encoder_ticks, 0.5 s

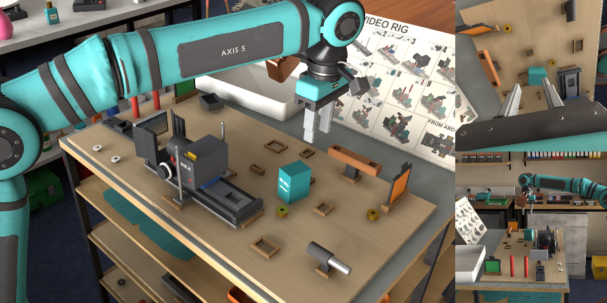R joints 39 10 77 1 94 -112, 597 -434 191, 0 1 -100, -96 29 0, 41. Base. Camera -151 -637 665, 73 39 -57, 47 -88 -1
2494,2157,2923,2055,3114,771,41,0,0,2048

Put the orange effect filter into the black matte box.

2545,2326,2722,2051,3142,720,41,0,0,2048
